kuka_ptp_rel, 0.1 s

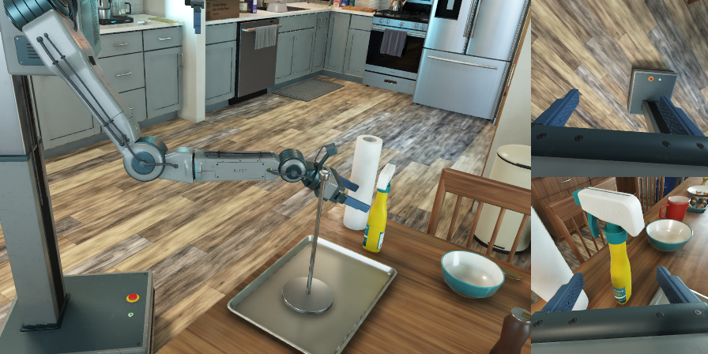R joints 31 13 60 12 -27 -1, 844 -388 166, 90 -8 -42, -9 -100 0, 100. L joints -17 144 122 132 -49 24, 450 378 470, 0 0 -100, 0 -100 0, 110. Torso joints 852. Camera 379 -1378 728, 18 88 -44, 98 -17 6

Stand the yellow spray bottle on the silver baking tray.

R: PTP_REL {A1 1.94, A2 -0.21, A3 -3.88, A4 1.60, A5 1.88, A6 -2.12}
R: GRIP(60.5)
L: PTP_REL {A1 0.11, A2 -0.08, A3 0.09, A4 -0.11, A5 -0.05, A6 0.10}
